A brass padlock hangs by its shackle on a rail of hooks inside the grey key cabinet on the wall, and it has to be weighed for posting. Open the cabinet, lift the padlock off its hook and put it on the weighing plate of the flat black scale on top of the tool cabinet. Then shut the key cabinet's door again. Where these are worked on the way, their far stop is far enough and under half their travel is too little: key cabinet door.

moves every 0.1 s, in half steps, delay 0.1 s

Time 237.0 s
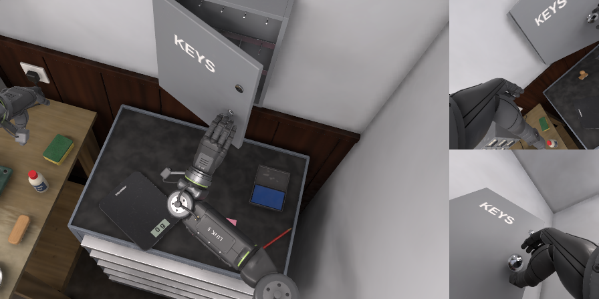C563 R517725374541516590514402511051t512508604i518571605m503571605r490571602l476573592e549738277 L418701363500600500474500404080t513510603i518411604m503411605r489410602l476412586e359680290

R567484449497478545500t500498500i500503500m500502500r500502500l500502500
R578484464497478547500r500502500
R587484489497478547500
R593484514497478547500
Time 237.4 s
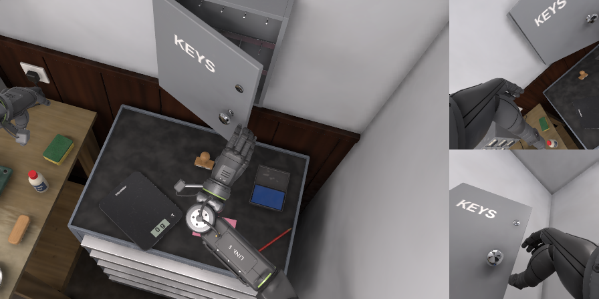C563 R528723369525527593537408516055t512506605i518573605m503573605r490573602l476575592e557742266 L419701362500600500474500404080t513510603i518411604m503411605r489410602l476412586e359680290

R599484540495478547500
R602482558495478549500e505486493
R588478572495478549500e492480515
R564474579495478549500
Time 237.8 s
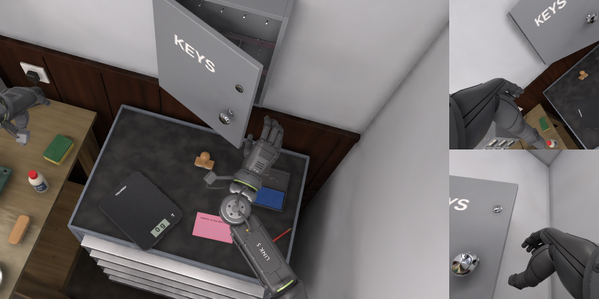C563 R543721377506534594557421525055t512506605i518573605m503573605r490574602l476575592e559741263 L419701362500600500474500404080t513510603i518411604m503411605r489410602l476412586e359680290

R531470584495478549500
R499466585495478547500
R468466572497480545500
R449470550498482539500
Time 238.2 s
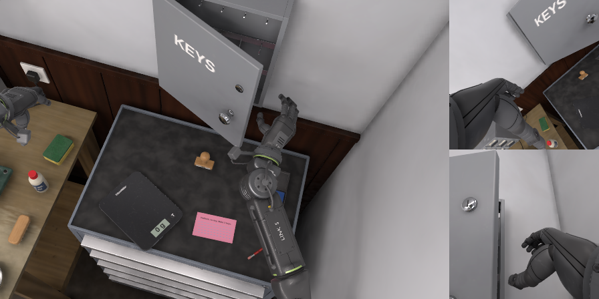C563 R546718389487536593570437534055t512506605i518574605m503573605r490574602l476575592e555738269 L419701362500600500474500404080t513510603i518411604m503411605r489410602l476412586e359680290

R435478510499486531500e480484525
R429488472499490520500e502494498
R420496437498492516500t501499500e519500477
R413500418498494516500
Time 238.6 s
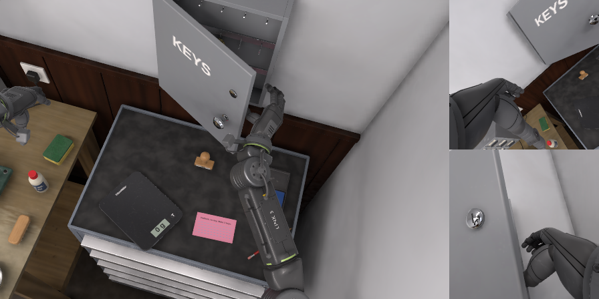C563 R536715391475533591577449540055t512506605i518574605m503573605r490574602l476575592e551736273 L418701363500600500474500404080t513510603i518411604m503411605r489410602l476412586e359680290

R402504412496492517500
R394506413497492519500
R385506420497492519500e503508495
R378506429497492519500e493500509
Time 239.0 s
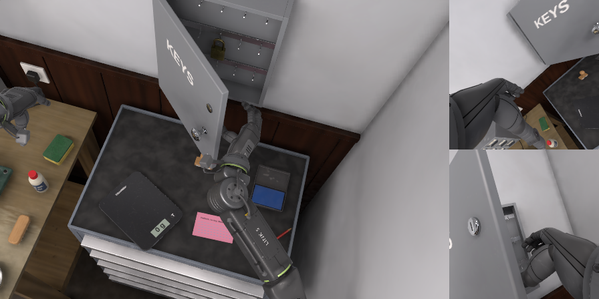C563 R521715378468531589580458543056t513505605i518574605m503573605r490574602l476575592e555737269 L418701362500600500474500404080t513510603i518411604m503411605r489410602l476412586e359680290

R372506440497490519500
R367506449497490519500
R365504460497490519500
R362504470497490521500e445504563
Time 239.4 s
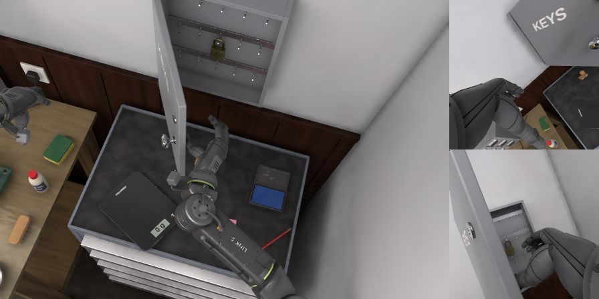C563 R499716368460529587582468548055t513505605i518574605m503573605r490574602l476575592e551738274 L419701362500600500474500404080t513510603i518411604m503411605r489410602l476412586e359680290

R364506484497490521500e437498566
R368506494497492521500
R381506502498492516500
R396504506498492514500
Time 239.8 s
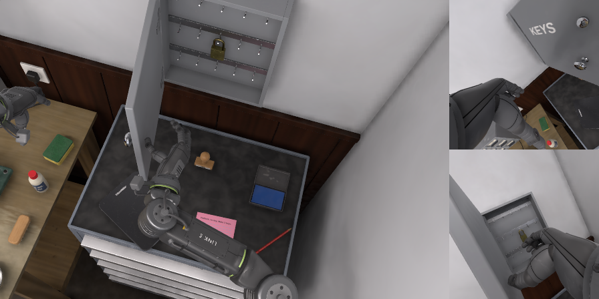C563 R478717366453525585582478552055t513505605i518574605m503573605r490574602l476575592e541738284 L418701362500600500474500404080t513510603i518411604m503411605r489410602l476412586e359680290

R418502508500494512500
R438502505500496510500e454502531
R464500503
R482500499
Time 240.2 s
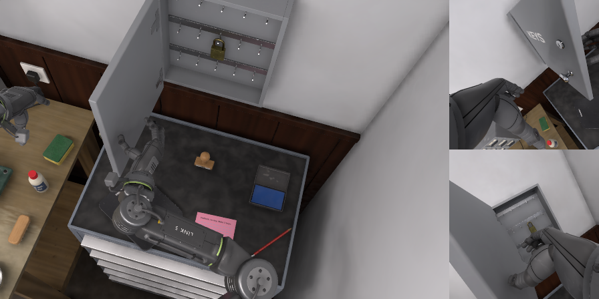C563 R467717368450523583582483554056t513505605i518574605m503573605r490574602l476575592e534739289 L418701363500600500474500404080t513510603i518411604m503411605r489410602l476412586e359680290

hold
hold
hold
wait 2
R516504512499498494500t500494500i500505500m500506501r500506500l500505498
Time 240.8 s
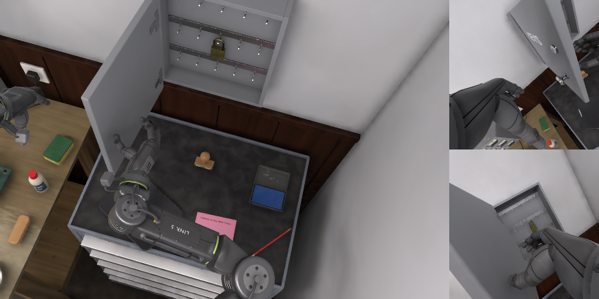C563 R465717368450523583582483554056t513505605i518574605m503573605r490574602l476575592e532738290 L418701362500600500474500404080t513510603i518411604m503411605r489410602l476412586e359680290

R530510528500496486500t500497500i500503500m500503501r500503500l500503499
R552518549498494474500t500493500i500507500m500508500r500507500l500507497
R566524561499494464500t500497500i500503500m500503500r500502500l500503499e529490479
R575526566498496458500t500493500i500507500m500508500r500508500l500507497
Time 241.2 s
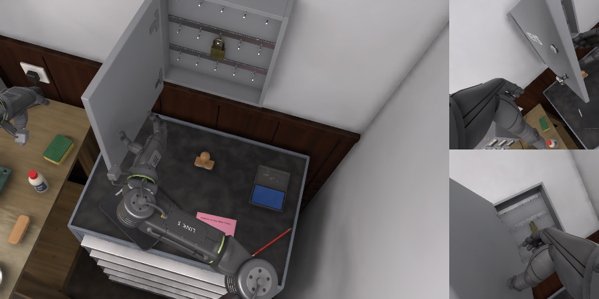C563 R470719373450527582579477556067t513500605i518579605m503579605r490579602l477579590e534739289 L418701362500600500474500404080t513510603i518411604m503411605r489410602l476412586e359680290

R577528565499498454500t500491499i500506500m500509500r500507500l500507497
R574528564499500452500i500506500r500507500l500506497
R572530560499502452500i500504499r500505500l500504498
R567528559497504452500e502484498
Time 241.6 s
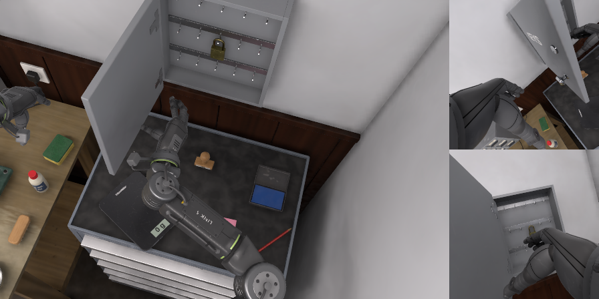C563 R483725385459541581569456557081t512491604i518586605m503588605r490588602l477586587e538737286 L418701362500600500474500404080t513510603i518411604m503411605r489410602l476412586e359680290

R565528555497506452500e498482500
R563526553499506450500
R560528552499506450500
R556528548499506450500
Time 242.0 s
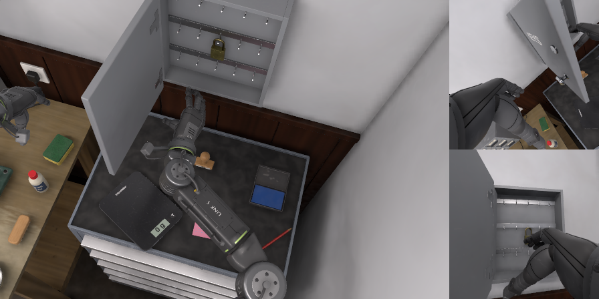C563 R492730393471550581559442557081t512490603i518587605m503589605r489590602l476587586e538735286 L418701362500600500474500404080t513510603i518411604m503411605r489410602l476412586e359680290

R555526546497504452500
R553524545497504452500
R551524543497504452500
R546524540497504452500e476488514
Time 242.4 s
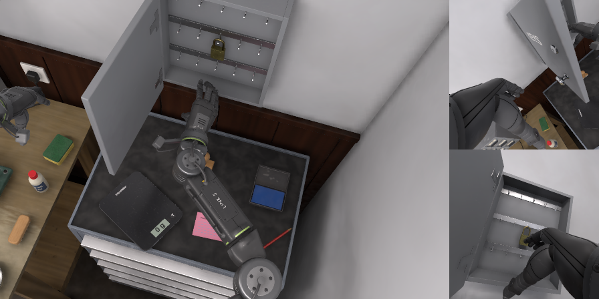C563 R502735402489558581541428556081t512490603i518587605m503589605r489590602l476587586e536733288 L418701362500600500474500404080t513510603i518411604m503411605r489410602l476412586e359680290

R542522534495502456500
R534516527496502462500
R525510518498502472500
R516506510499502482500
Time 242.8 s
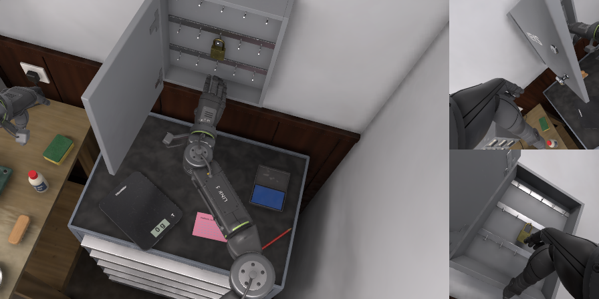C563 R508738407502560580526423558081t512490603i518587605m503589605r489590602l476587586e533732289 L418701363500600500474500404080t513510603i518411604m503411605r489410602l476412586e359680290

hold
hold
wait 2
Ri499501500m500499500
Ri498501499m500486499r500492501l500499501
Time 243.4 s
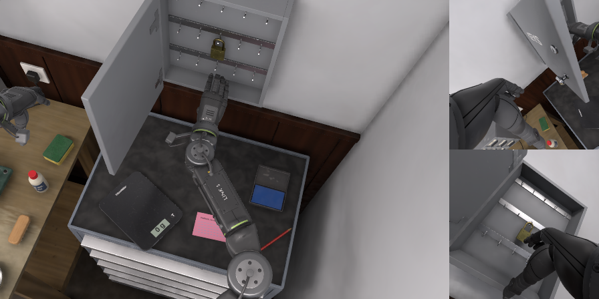C563 R509739408506560580522421558081t512490603i518587605m503589605r489590602l476587586e532732290 L418701362500600500474500404080t513510603i518411604m503411605r489410602l476412586e359680290

Ri496501499m501463489r500470497l501483506
Ri496501499m502453468r501448475l505457499
Rm502465462r502455458l506447476
Rm501484472r502475458l504464460
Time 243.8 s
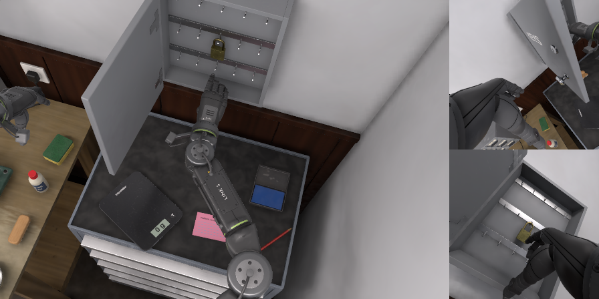C563 R509739408506560580522421558062t512490603i514588604m504541578r491539581l481546585e532732290 L418701362500600500474500404080t513510603i518411604m503411605r489410602l476412586e359680290

Rr500495476l501487466
Rm500498494r500500492
Rr500500497
R499494496t500499500l501500498 L499494496
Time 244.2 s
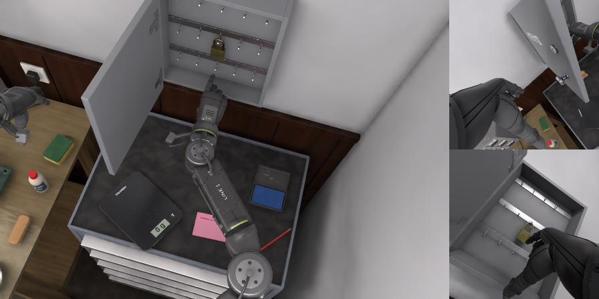C563 R509739408506560580522421558060t512490603i513589604m505537565r491534557l482533552e532732290 L418701362500600500474500404080t513510603i518411604m503411605r489410602l476412586e359680290

R499482496e496484503 L499482496e505484503
R499464496e496466503 L501464496e505466503
R499448496e496450503 L501448496e505450503
R501442496e496444503 L501442496e503444506
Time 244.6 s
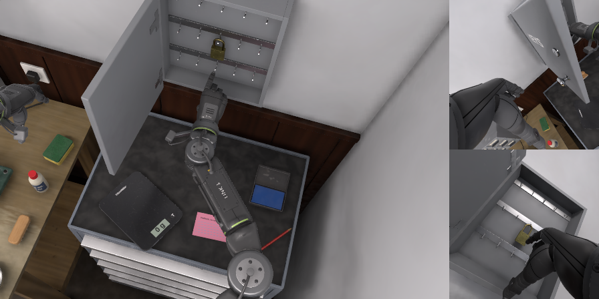C563 R509735408506560580522421558061t512489603i513589604m505536563r492534556l482532550e532728290 L418697363500600500474500404080t513510603i518411604m503411605r489410602l476412586e359676290

R501446496e496448503 L499446496e503446506
R501460496 L499462496e503462506
hold
R500492498
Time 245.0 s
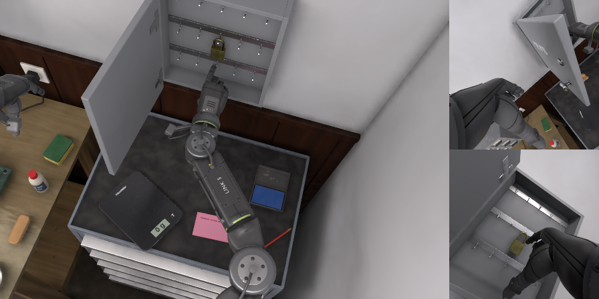C563 R509728408506560580522421558061t512489603i513589604m505536563r492534556l482532550e532721290 L418690362500600500474500404080t513510603i518411604m503411605r489410602l476412586e359669290

hold
hold
hold
hold
hold
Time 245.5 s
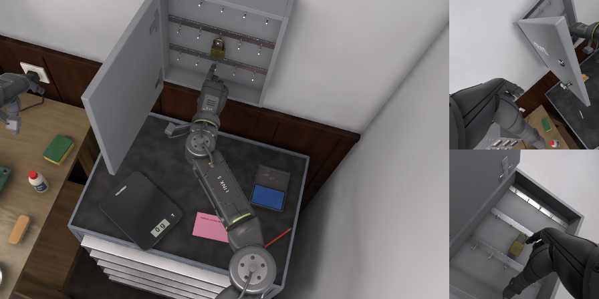C563 R509728408506560580522421558061t512489603i513589604m505536563r492534556l482532550e532721290 L418690362500600500474500404080t513510603i518411604m503411605r489410602l476412586e359669290

hold
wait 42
R504498516500498498500
R509498535499498496500
R515498556501498494500
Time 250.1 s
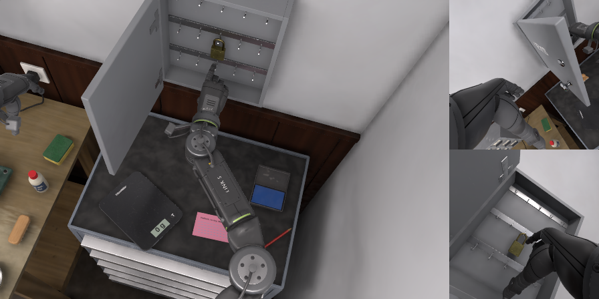C563 R509728410506560580522421558061t512489603i513589604m505536563r492534556l482532550e530721291 L418690362500600500474500404080t513510603i518411604m503411605r489410602l476412586e359669290

R516500564501498492500
R515500556
R512500543
R508500529
